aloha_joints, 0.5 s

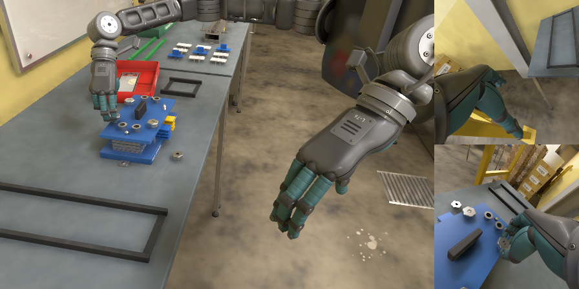R joints 86 62 -91 77 120 -62 -57, 598 -363 92, -1 0 -100, 46 89 -1, 20, tips 14 32 123, 24 70 125, 6 64 124, -10 40 63. L joints 59 56 -39 126 57 -98 51, 496 234 229, 0 0 -100, -100 0 0, 96, tips 15 12 123, 21 -106 124, 4 -106 125, -12 -107 122. Torso joints 261. Base. Camera 792 433 533, -46 -69 -56, -85 53 5
[1.028, 0.981, -0.685, 2.197, 1.001, -1.712, 0.896, 1.00, 0.015, 0.012, 0.123, 0.021, -0.106, 0.124, 0.004, -0.106, 0.125, -0.012, -0.107, 0.122, 1.493, 1.084, -1.589, 1.338, 2.086, -1.084, -0.988, 0.21, 0.014, 0.032, 0.123, 0.024, 0.070, 0.125, 0.006, 0.064, 0.124, -0.010, 0.040, 0.063, 0.261, 0.000, 0.000, 0.000]

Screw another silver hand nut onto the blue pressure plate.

[1.026, 0.983, -0.686, 2.196, 0.999, -1.709, 0.894, 1.00, 0.015, 0.012, 0.123, 0.021, -0.106, 0.124, 0.004, -0.106, 0.125, -0.012, -0.107, 0.122, 1.614, 1.215, -1.751, 1.698, 1.433, -0.802, 0.244, 0.05, 0.018, 0.053, 0.115, 0.022, 0.060, 0.123, 0.006, 0.055, 0.121, -0.010, 0.041, 0.057, 0.262, 0.000, 0.000, 0.000]
